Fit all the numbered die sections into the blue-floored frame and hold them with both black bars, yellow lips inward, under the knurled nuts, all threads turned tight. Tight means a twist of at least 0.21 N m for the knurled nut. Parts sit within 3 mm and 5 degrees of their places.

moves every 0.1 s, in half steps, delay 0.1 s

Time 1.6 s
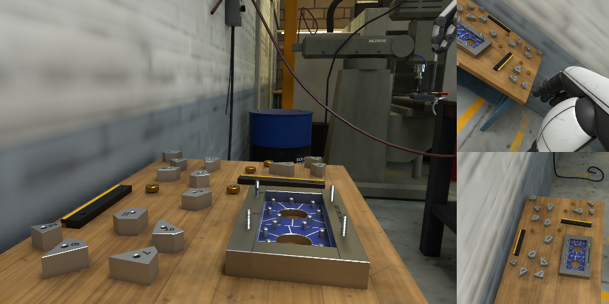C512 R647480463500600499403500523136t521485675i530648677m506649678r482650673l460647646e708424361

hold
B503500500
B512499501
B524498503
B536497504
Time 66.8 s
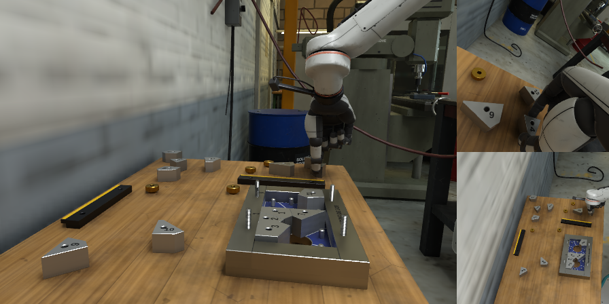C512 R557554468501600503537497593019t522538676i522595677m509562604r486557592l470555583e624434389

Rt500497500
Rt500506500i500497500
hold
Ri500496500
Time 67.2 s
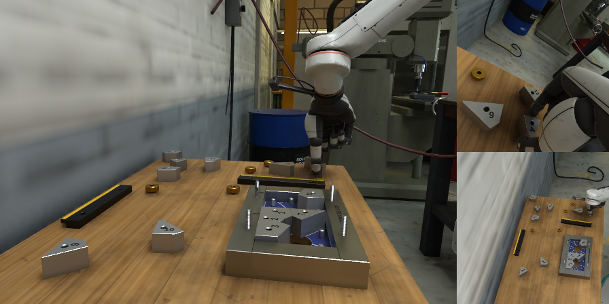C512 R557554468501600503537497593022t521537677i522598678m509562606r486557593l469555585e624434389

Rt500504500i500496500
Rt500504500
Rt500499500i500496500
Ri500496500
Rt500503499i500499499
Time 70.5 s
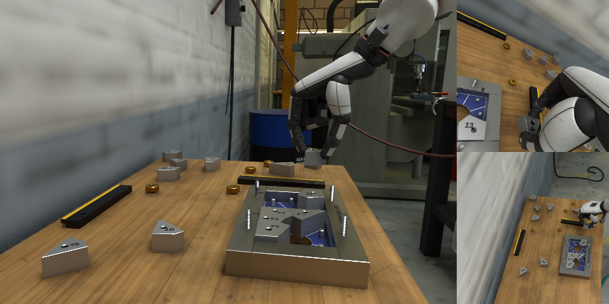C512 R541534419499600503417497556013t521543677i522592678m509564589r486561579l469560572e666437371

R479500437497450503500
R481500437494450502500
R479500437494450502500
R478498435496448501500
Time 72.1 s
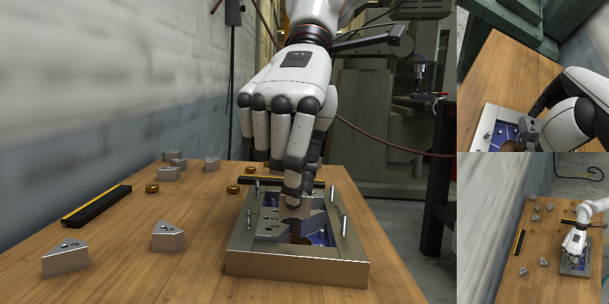C512 R521537358499600498455498411013t521543677i522592678m509564589r486561579l469560572e629433382

R500512500
hold
hold
R502496501498500501500
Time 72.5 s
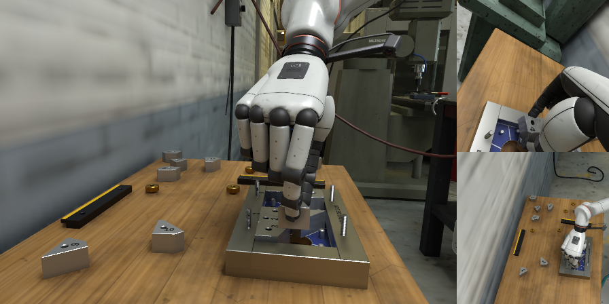C512 R521539358500600498455498411013t521543677i522592678m509564589r486561579l469560572e626433382

hold
R502498501
R504504501
R504508501501500502500
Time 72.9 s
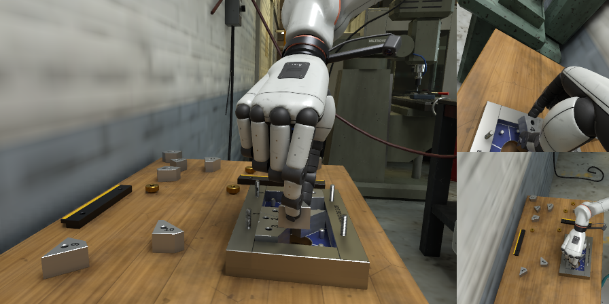C512 R521539358500600497455497411013t521543677i522592678m509564589r486561579l469560572e626433382

R506508500
R506506500501500502500
R504508501501500502500
R502508499
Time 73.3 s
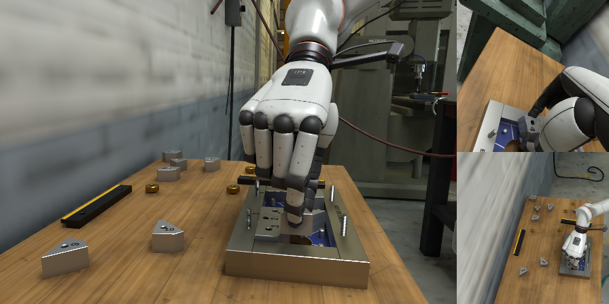C512 R522542358499600497455497411013t521543677i522592678m509564589r486561579l469560572e627433382

R501508502
R501506504
R501506504
R501506502
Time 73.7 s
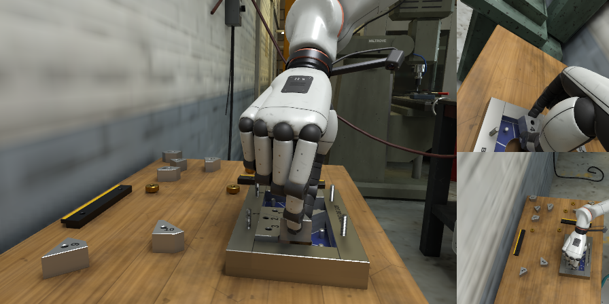C512 R522544358498600497455497411013t521543677i522592678m509564589r486561579l469560572e626433382

R501506502
R500506500
R502508499
R502508499
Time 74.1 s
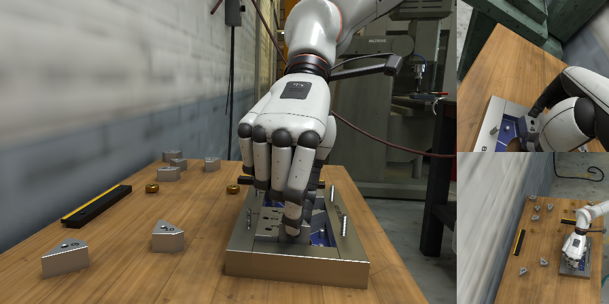C512 R522546358498600497455497411013t521543677i522592678m509564589r486561579l469560572e624433382

R502506501
R501500502
hold
Rt500516496
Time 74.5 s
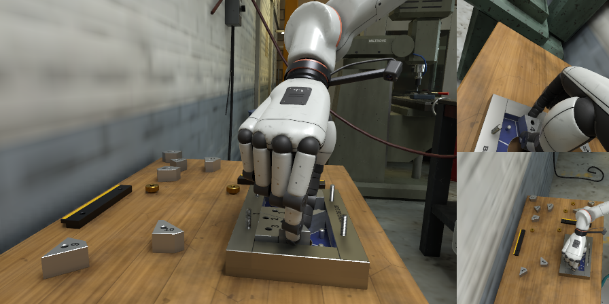C512 R522547358498600497455497411013t521543677i521592678m509564589r486561579l469560572e624433382

hold
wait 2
R502496501
hold
hold
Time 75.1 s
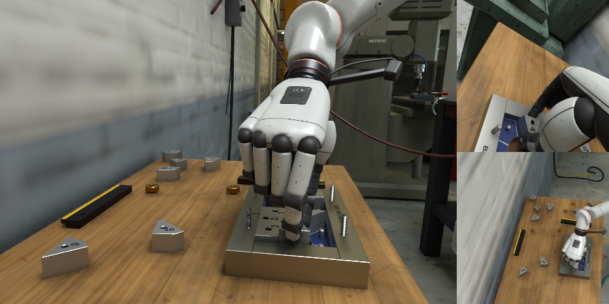C512 R522547358498600497455497411013t520544677i521592678m509564589r486561579l469560572e624433382

Rt501513496i502487496
Rt501505499i501494499
R502496501t500499500i500501500
R502492501t500499500i500501500
R502484501t500498500i500502500
R501476504t500495500i500504500m500499502r500499502l500499502
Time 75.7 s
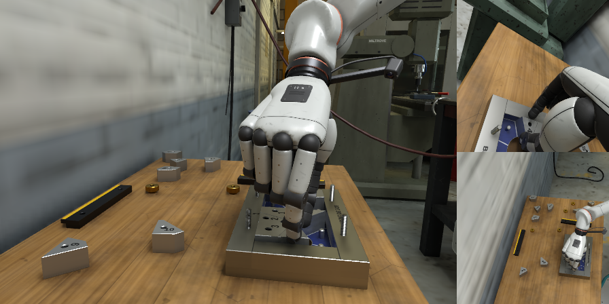C512 R522546358498600497455497411015t520543677i522593678m509564589r486561579l469560572e624433382

R498464509500502500500t501489500i500509500m500500503r500496504l500500504
R492458517500508500500t501487500i500512500m500497511r500498508l500498505
R478468539500518500500i500508500m500499512r500499506l501497508
R464486564500526500500i500503500m500499510r500500504
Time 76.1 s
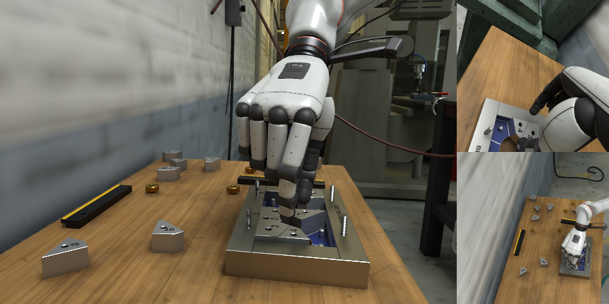C512 R521539360498600497453497412029t521532677i522602678m509562593r486557584l469559576e627433382

R450496588500536500500m499501506r500500503l500500504
R443498601500544500500r500500503l501500503
R438498608500548500500r500500503
R438498608502546501500m500500501r500500503
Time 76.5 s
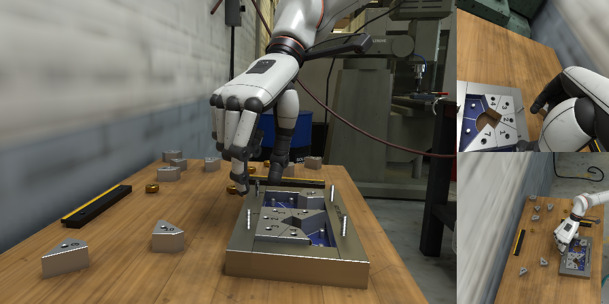C512 R509538380498600497428497430035t521528677i522606678m508562605r486558590l469556583e624433384

R436498609502546501500r500500503l500499501
R436498609502548501500
R435498611503548503500
R437498611505548503500
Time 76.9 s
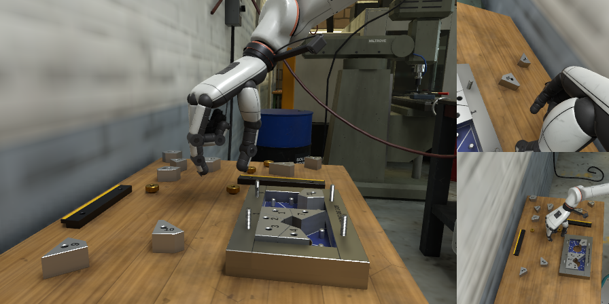C512 R495538404499600497408498460035t521528677i522606678m509562605r486557593l469555585e616435389

R435496611505548503500
R436496609503546503500
R436496609503548503500
R438498606505548503500
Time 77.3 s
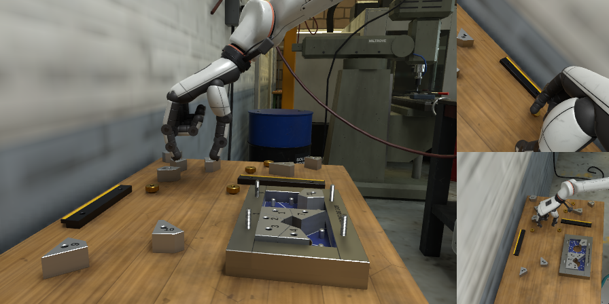C512 R481538429499600498400499494035t521528677i522606678m509562605r486557593l469555585e606439395

R437496604505546503500
R440498599505542503500
R450502584505536503500
R463510562505528503500
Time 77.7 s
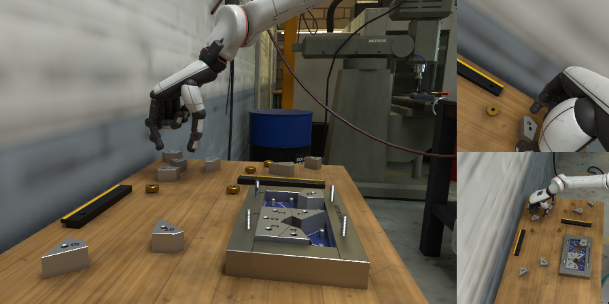C512 R467538452499600499404499528035t521528677i522606678m509562605r486557593l469555585e594447402

R480522532505516503500
R491534513
R498534501503502503500
R499524498
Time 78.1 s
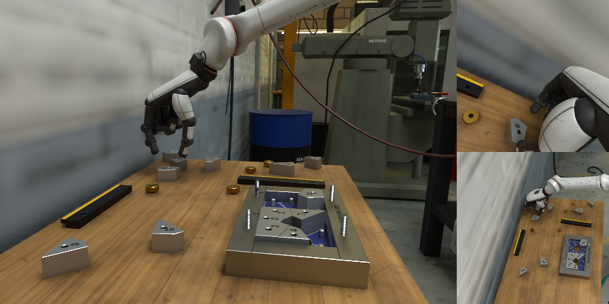C512 R463544458498600500407498537035t521528677i522606678m509562605r486557593l469555585e588452406

R501510498
hold
hold
hold
hold
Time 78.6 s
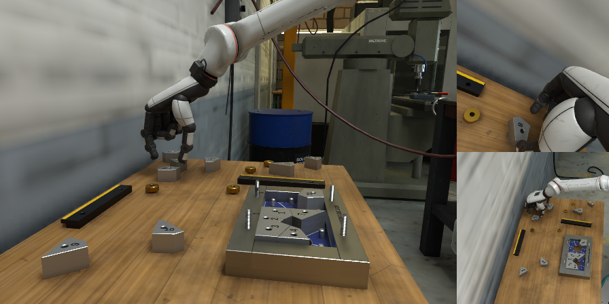C512 R463546458497600501407497538035t521528677i522606678m509562605r486557593l469555585e587452406

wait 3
R503498497
hold
R502498499
hold
R502504499t500503500i500499500
R502510499499502498500t500507499i500495499m500500497r500500498l501501498
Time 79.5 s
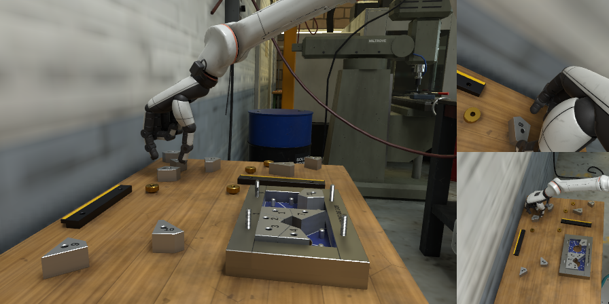C512 R463546458497600501407497538035t521528677i522606678m509562605r486557593l469555585e587452405

R502518499t500501500i500499500m500500501r500499500l501500500
R502524499t500498500m500500501r500500501
R502526499
R502520499
